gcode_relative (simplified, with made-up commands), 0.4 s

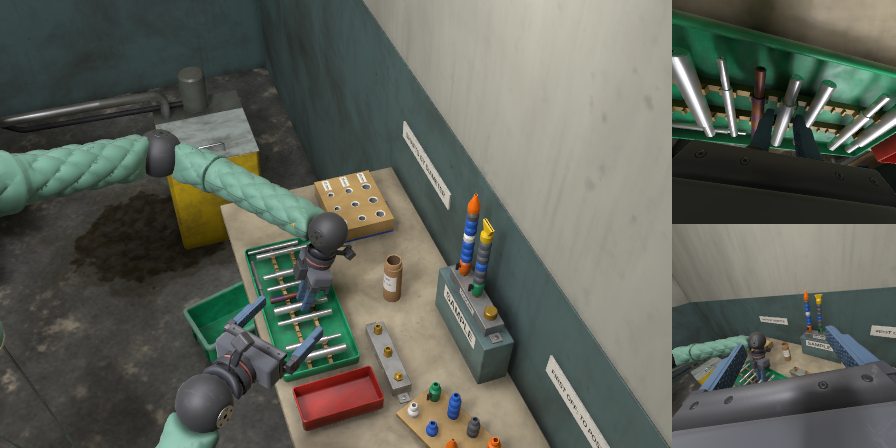R 768 -45 422, 57 82 -7, 82 -57 2, 110. L 770 305 42, -30 -16 -94, 29 -95 7, 27. Base. Camera 861 -854 1459, -1 71 -71, 100 -1 -2

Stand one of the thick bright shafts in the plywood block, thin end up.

T2 G91 G1 X-3.3 Y-1.2 Z-10.9 A0.0 B0.0 C0.0 S20.3
